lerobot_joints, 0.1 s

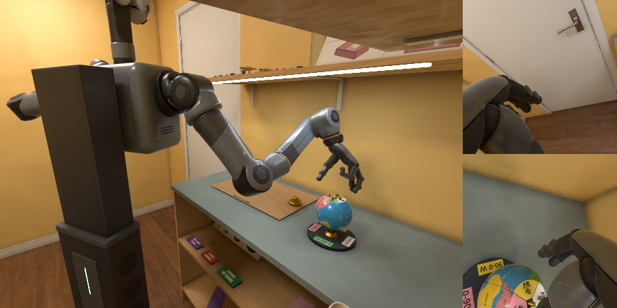R joints -2 34 29 102 7 -110 42, 339 -615 195, -31 20 -93, 22 -93 -28, 96, tips 17 -13 122, 29 107 123, 6 107 124, -13 40 67. L joints -30 75 55 131 84 -83 23, 417 443 437, 0 -1 -100, -100 -1 0, 96, tips 17 13 122, 29 -106 123, 6 -107 125, -18 -107 121. Torso joints 779. Base. Camera -484 -598 495, 88 41 -25, 42 -91 -1
{"right_j1.pos": -2.1, "right_j2.pos": 33.9, "right_j3.pos": 28.6, "right_j4.pos": 101.8, "right_j5.pos": 7.2, "right_j6.pos": -110.2, "right_j7.pos": 41.8, "right_grip.pos": 100, "right_thumb_x.pos": 17.2, "right_thumb_y.pos": -12.5, "right_thumb_z.pos": 121.8, "right_index_x.pos": 29.1, "right_index_y.pos": 106.7, "right_index_z.pos": 123.2, "right_middle_x.pos": 5.6, "right_middle_y.pos": 106.7, "right_middle_z.pos": 124.4, "right_ring_x.pos": -13.1, "right_ring_y.pos": 40.2, "right_ring_z.pos": 67.1, "left_j1.pos": -30.2, "left_j2.pos": 74.7, "left_j3.pos": 55.0, "left_j4.pos": 131.3, "left_j5.pos": 84.2, "left_j6.pos": -82.5, "left_j7.pos": 22.9, "left_grip.pos": 100, "left_thumb_x.pos": 16.9, "left_thumb_y.pos": 12.7, "left_thumb_z.pos": 121.9, "left_index_x.pos": 29.1, "left_index_y.pos": -106.0, "left_index_z.pos": 123.5, "left_middle_x.pos": 5.6, "left_middle_y.pos": -106.9, "left_middle_z.pos": 124.6, "left_ring_x.pos": -18.0, "left_ring_y.pos": -107.0, "left_ring_z.pos": 121.0, "t1.pos": 779.1, "forward.pos": 0.0, "left.pos": 0.0, "turn_left.pos": 0.0}

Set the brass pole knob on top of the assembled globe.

{"right_j1.pos": -2.3, "right_j2.pos": 33.2, "right_j3.pos": 27.5, "right_j4.pos": 103.5, "right_j5.pos": 6.8, "right_j6.pos": -109.4, "right_j7.pos": 41.6, "right_grip.pos": 98, "right_thumb_x.pos": 17.2, "right_thumb_y.pos": -4.5, "right_thumb_z.pos": 123.3, "right_index_x.pos": 28.6, "right_index_y.pos": 102.7, "right_index_z.pos": 124.2, "right_middle_x.pos": 5.6, "right_middle_y.pos": 102.2, "right_middle_z.pos": 124.4, "right_ring_x.pos": -13.0, "right_ring_y.pos": 40.1, "right_ring_z.pos": 67.2, "left_j1.pos": -30.2, "left_j2.pos": 74.7, "left_j3.pos": 55.0, "left_j4.pos": 131.2, "left_j5.pos": 84.2, "left_j6.pos": -82.5, "left_j7.pos": 22.8, "left_grip.pos": 100, "left_thumb_x.pos": 16.9, "left_thumb_y.pos": 12.7, "left_thumb_z.pos": 122.0, "left_index_x.pos": 29.1, "left_index_y.pos": -106.0, "left_index_z.pos": 123.5, "left_middle_x.pos": 5.6, "left_middle_y.pos": -106.9, "left_middle_z.pos": 124.6, "left_ring_x.pos": -18.0, "left_ring_y.pos": -107.0, "left_ring_z.pos": 121.0, "t1.pos": 779.0, "forward.pos": 0.0, "left.pos": 0.0, "turn_left.pos": 0.0}
